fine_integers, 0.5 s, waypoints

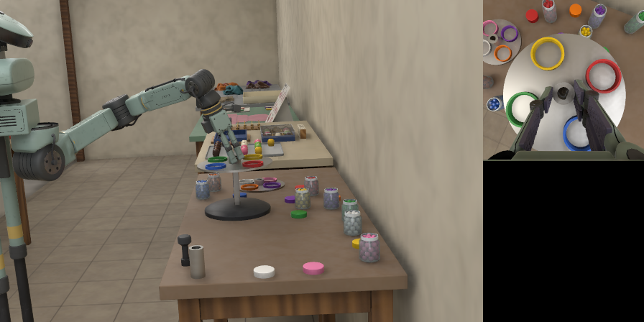R 801 28 184, 37 8 -93, 20 -98 0, 37. Base. Camera 533 -1812 539, 15 97 -20, 98 -17 -5
80133,2812,18351,-30306,-3142,-5904,3665,0,0,0

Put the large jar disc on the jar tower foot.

80071,2788,11045,-30319,-3057,-5867,24,2,0,0
